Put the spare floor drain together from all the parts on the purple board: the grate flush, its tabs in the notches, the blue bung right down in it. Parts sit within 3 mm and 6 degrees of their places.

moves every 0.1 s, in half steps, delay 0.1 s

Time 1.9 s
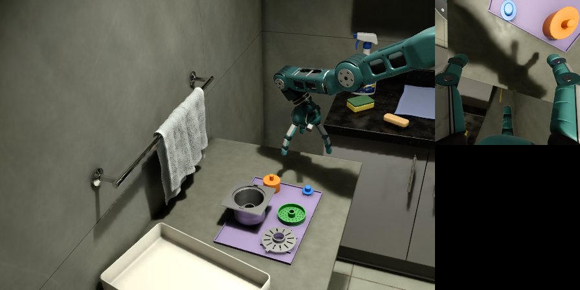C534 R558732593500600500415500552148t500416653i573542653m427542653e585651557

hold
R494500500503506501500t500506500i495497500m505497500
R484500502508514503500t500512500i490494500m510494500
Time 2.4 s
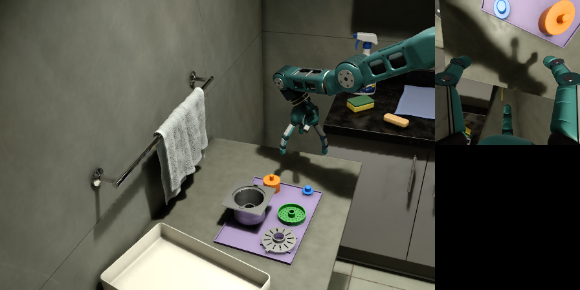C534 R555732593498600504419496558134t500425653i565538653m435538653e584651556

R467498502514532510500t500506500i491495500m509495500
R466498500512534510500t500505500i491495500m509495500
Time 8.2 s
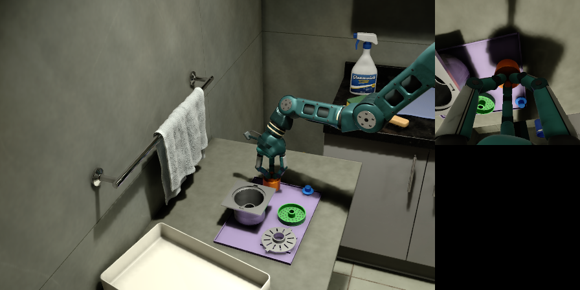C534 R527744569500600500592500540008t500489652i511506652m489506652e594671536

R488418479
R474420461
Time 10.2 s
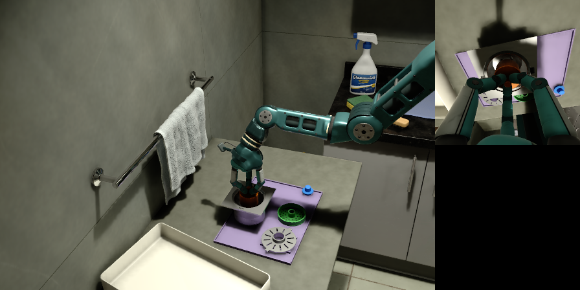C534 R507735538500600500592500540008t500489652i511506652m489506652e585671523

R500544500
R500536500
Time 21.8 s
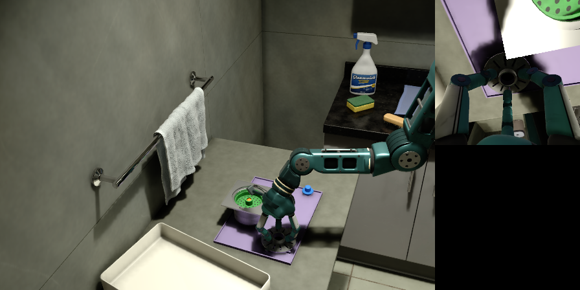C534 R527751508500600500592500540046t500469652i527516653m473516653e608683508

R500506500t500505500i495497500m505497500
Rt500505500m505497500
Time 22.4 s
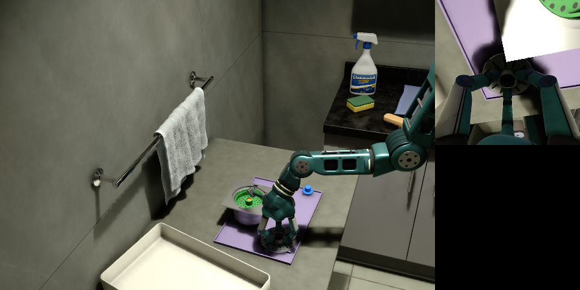C534 R527753508500600500592500540034t500475653i522513653m478513653e608683508

Rt500516492i479488488m522487488
Rt500516492i478487487m523487487
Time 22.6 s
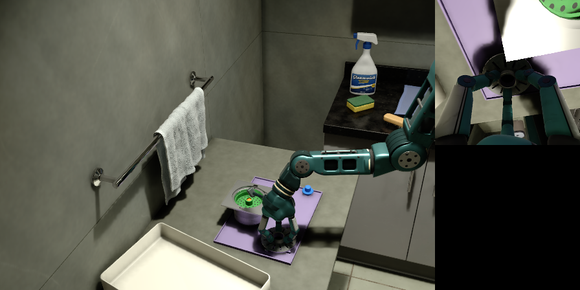C534 R527753508500600500592500540033t500476653i522512653m478513653e608683508

Rt500515493i480488489m521488489
hold
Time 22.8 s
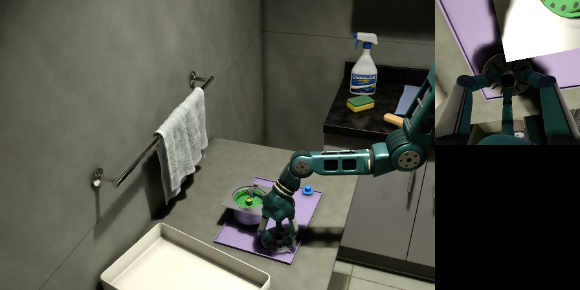C534 R527753508500600500592500540031t500477652i521512652m479512652e608683508

R501496497
R503484490500498500500
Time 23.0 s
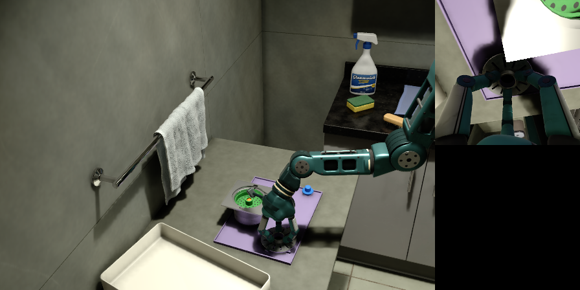C534 R527753508500600500592500540031t500477652i521512652m479512652e608683508

R505468481500494500500
R503438486500490500500
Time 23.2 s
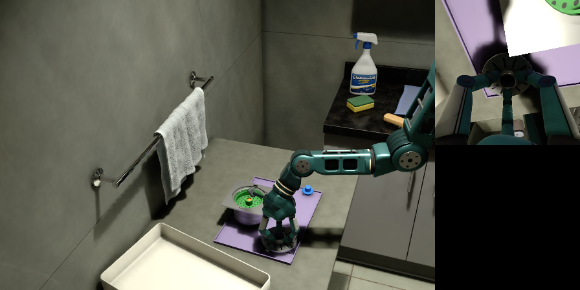C534 R527751507500600500591500541031t500477652i521512652m479512652e608683508

R499412496500488500500t500516493i479488489m522488488
R492402512500486500500t500518491i476487486m525486486
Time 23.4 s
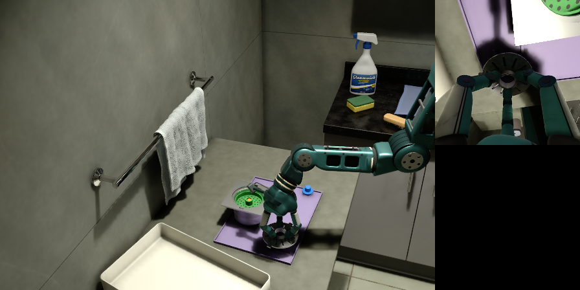C534 R528746505500600500590500544031t500477652i521512652m479512652e609684507

R483410528499486498500t500520490i474485484m527485484
R466436556499486498500t500521489i473485483m528484482
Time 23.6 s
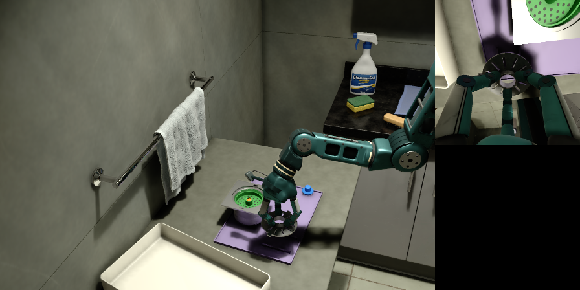C534 R527733507499600500587500550030t500477652i520512652m480512652e608683508

R451464579500484500500i473485483
R444484588500484500500i473485483
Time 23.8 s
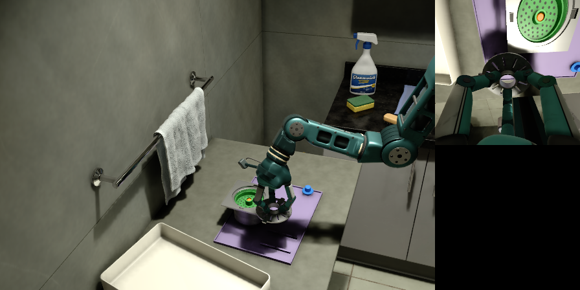C534 R523727514500600500584500554030t500477652i520512652m480512652e603681510

R443496590500486500500
R447510586500486500500
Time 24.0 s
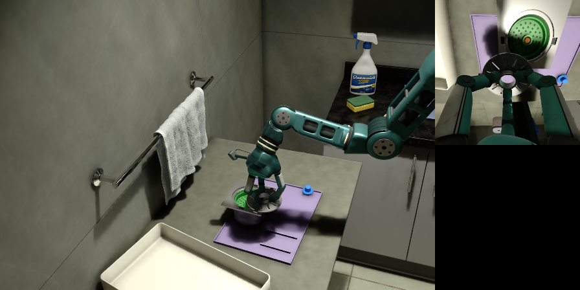C534 R516726524500600500580500559030t500477652i520512652m480512652e595678515

R454520575500486500500
R468528551500490500500
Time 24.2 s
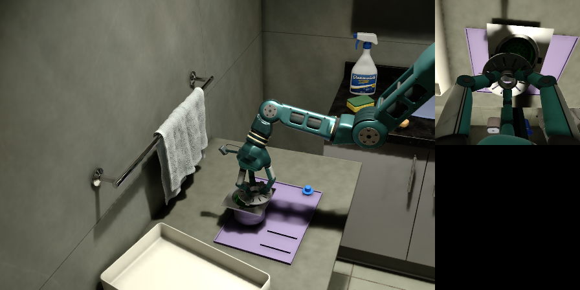C534 R511727533500600500577500564030t500477652i520512652m480512652e588673521

R485532527501494502500
R497522508
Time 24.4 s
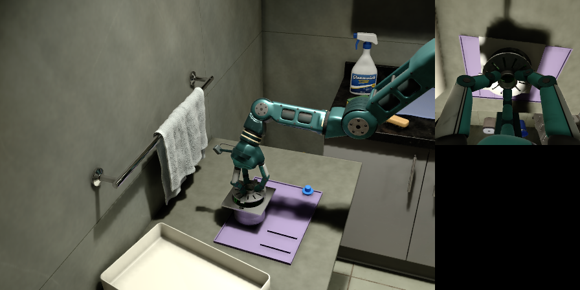C534 R508730537501600499575500566030t500477652i520512652m480512652e582668525

hold
hold
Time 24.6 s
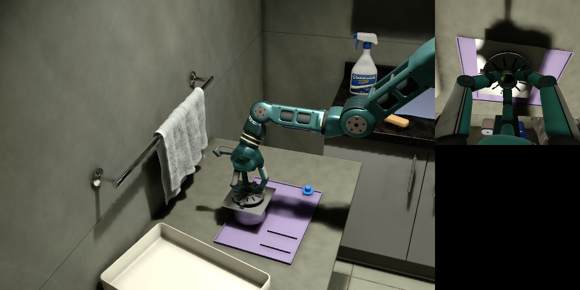C534 R507733538500600500574500567030t500477652i520512652m480512652e581667526

hold
R500504500500504500500
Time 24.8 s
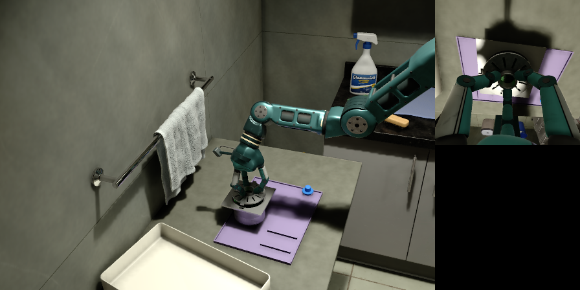C534 R507733538500600500575500567030t500477652i520512652m480512652e582667526

R501508502500506500500
R500510500
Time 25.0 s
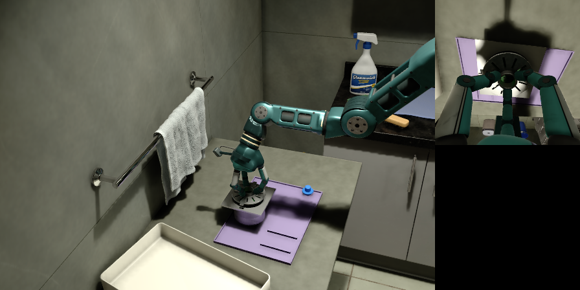C534 R507733538500600500576500565030t500477652i520512652m480512652e582667526

R500510500502502499500
R500510500
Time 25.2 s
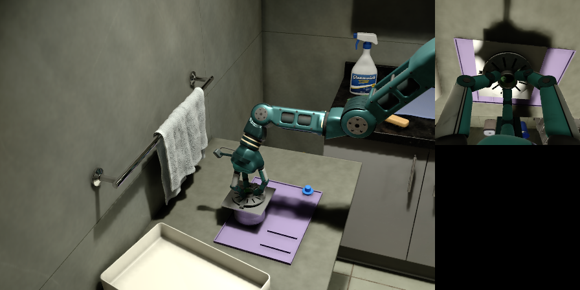C534 R507735538500600500576500565030t500477652i520512652m480512652e582667526

R500510500
R500508500
